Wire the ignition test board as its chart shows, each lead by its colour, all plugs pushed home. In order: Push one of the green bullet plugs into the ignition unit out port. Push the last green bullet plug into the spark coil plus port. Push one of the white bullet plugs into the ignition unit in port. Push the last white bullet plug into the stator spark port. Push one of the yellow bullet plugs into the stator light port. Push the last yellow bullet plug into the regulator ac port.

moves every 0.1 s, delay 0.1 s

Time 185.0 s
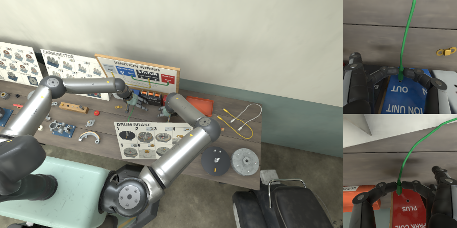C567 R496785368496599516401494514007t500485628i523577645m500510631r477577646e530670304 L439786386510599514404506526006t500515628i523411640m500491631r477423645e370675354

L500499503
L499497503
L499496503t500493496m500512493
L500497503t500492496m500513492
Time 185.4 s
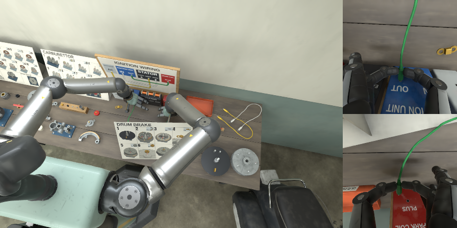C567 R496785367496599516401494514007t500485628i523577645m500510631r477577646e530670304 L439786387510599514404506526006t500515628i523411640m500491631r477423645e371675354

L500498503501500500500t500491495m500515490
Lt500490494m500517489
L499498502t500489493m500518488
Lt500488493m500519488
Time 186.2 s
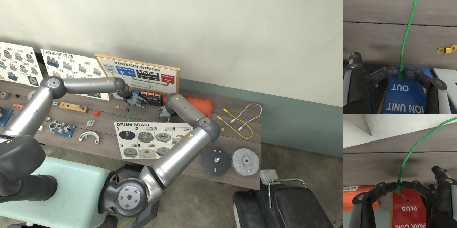C567 R496785367496599516401494514007t500485628i523577645m500510631r477577646e530670304 L439785387510599514404506527006t500515629i523411640m500492631r477423645e371675354

L503496504501507499500
R499499500 L503496506501504499500
L503497508
L503497509
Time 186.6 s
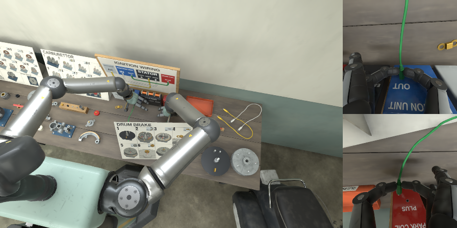C567 R496785368496599516401494514007t500485628i523577645m500510631r477577646e530670304 L439785388511599513406506534006t500515629i523411640m500492631r477423645e371675354

L503497508
L503497509
hold
L503497508
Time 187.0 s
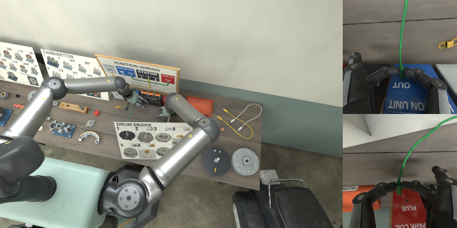C567 R496785367496599516401494514007t500485628i523577645m500510631r477577646e530670304 L439785388510599513406505534006t500515629i523411640m500492631r477423645e372675354

L503497505
L502497502
L502497500
L501497498
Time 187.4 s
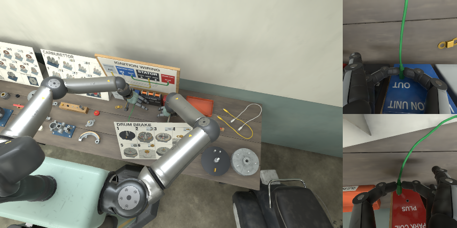C567 R496785368496599516401494514007t500485628i523577645m500510631r477577646e530670304 L439785388511599513406505534006t500515629i523411640m500492631r477423645e372675354

Le504497500
hold
hold
Lt500490494m500514491
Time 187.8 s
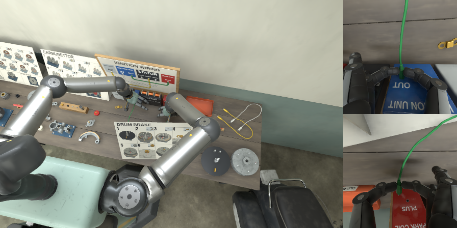C567 R496785368496599516401494514007t500485628i523577645m500510631r477577646e530670304 L439785388511599514406505534006t500516629i523411640m500492631r477423645e372674354

L502498500t500497498m500505497
Lt500501500m500501500
L501498501m500499500
L501498502m500499500
Lt500500499m500498500
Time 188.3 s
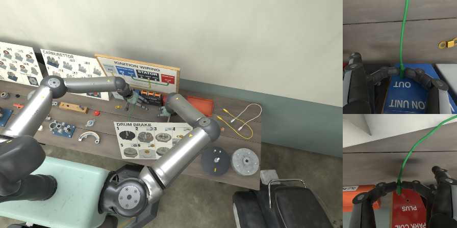C567 R496785368496599516401494514007t500485628i523577645m500510631r477577646e530670304 L440785388511598514406506534009t500518630i523411640m500491631r477423645e372674354

Lt500502500m500497500
Lt500506500i500495497m500492500r500493497
L500499500t500508501i500494496m500490500r500489495
Lt500507499r500479487
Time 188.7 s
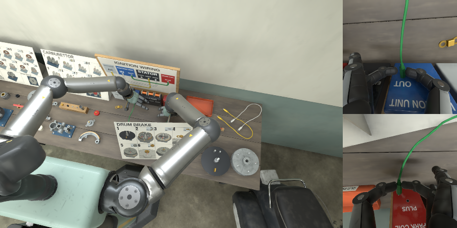C567 R496785368496599516401494514007t500485628i523577645m500510631r477577646e530670304 L440785389511598514406506535017t500521630i523410639m500486631r477420644e372674354

Lt500501499i500491493
Lt500498499i500492493r500485489
Rt500503499m500493496r500501499 L498496498t500496500i500495495r500491492
L497489497i500496496r500496496
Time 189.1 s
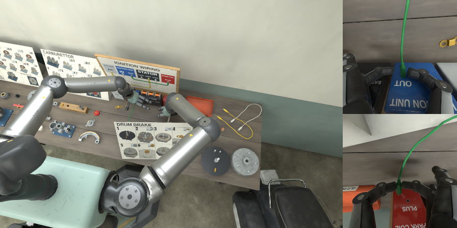C567 R496785368496599516401494514007t500485628i523577645m500510631r477577646e530670304 L440785389511598514406506535026t500524629i523402633m500480631r477400631e372674354

Rt500504499m500492496 L496481496i500496496r500499499
L495475494i500496497
L493466490500501500500
L490454487499502500500i500496496
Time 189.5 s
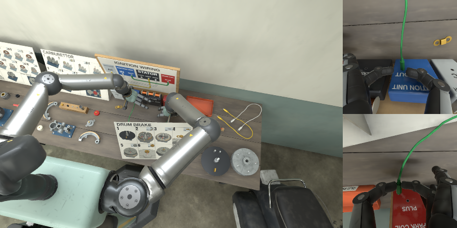C567 R496785368496599516401494514007t500485628i523577645m500510631r477578645e530670304 L439776387511598514406506535024t500521629i523402633m500480631r477397629e369669355

R497498499 L487445486499504500500i500496496e478462502
R492498501499500500500 L482443486499508500500e474460500
R488498503498500500500 L478442487499511500500e471460497
R488499504497500500500 L475443488499513501500
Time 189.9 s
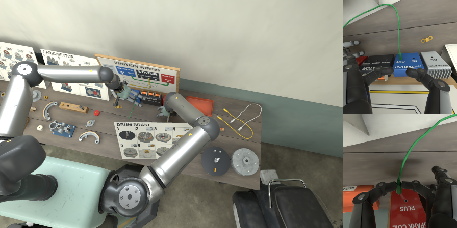C567 R494785368496599515401494514007t500485629i523577645m500510631r477578645e529670305 L432753382512598512410506543024t500521629i523402633m500480631r477397629e358653356

R490499503 L476444489499514501500
R495498501499500500500 L478448490499514501500
L482457491499512501500
L487468493499508501500
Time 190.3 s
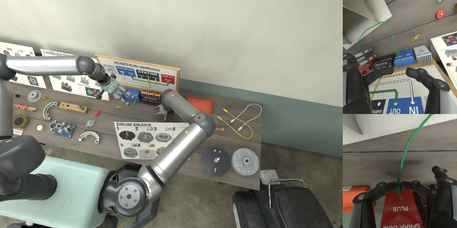C567 R491785370496599512401494514007t500485629i523577645m500510631r477578645e526671308 L422730378513599510420505560024t500521629i523402633m500480631r477397629e344638353

L491480495499505500500
L495491498
hold
hold
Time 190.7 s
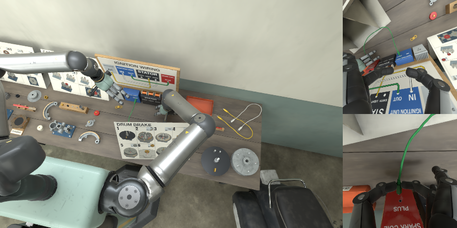C567 R491785370496599512401494514007t500485629i523577645m500510631r477578645e526671308 L419723377514599508424505565024t500521629i523402633m500480631r477397629e339633350

hold
R499499503t500505497i500501500m500491495
R499498507t500506497
R499498509
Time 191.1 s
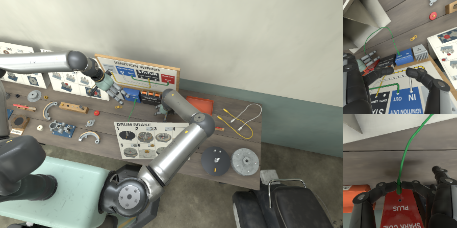C567 R491785371496599512401494514007t500485628i523578645m500510631r477578645e526671309 L420723377514599508424505565024t500521629i523402633m500480631r477397629e339633350

R500498508 L499499499
hold
R499499501500500500500
R499499499
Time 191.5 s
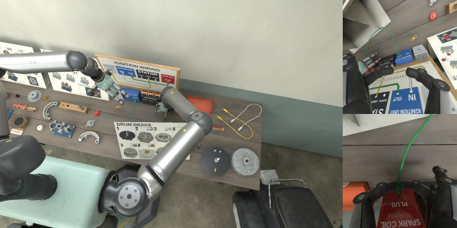C567 R491785374496599512401494514007t500485628i523578645m500510631r477578645e524671310 L419723377514599508424505565024t500521629i523402633m500480631r477397629e339633350

hold
hold
hold
R500499501499500500500
R501498503
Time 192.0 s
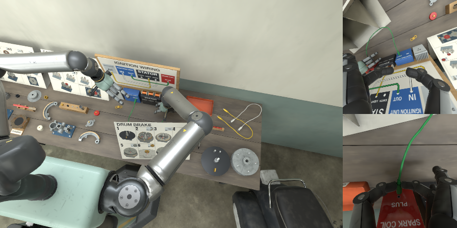C567 R491785374496599512401494514007t500485628i523578645m500510631r477578645e524671310 L420723377514599508424505565024t500521629i523402633m500480631r477397629e339633350

R501499503
R500500503
R500501502
R500501502
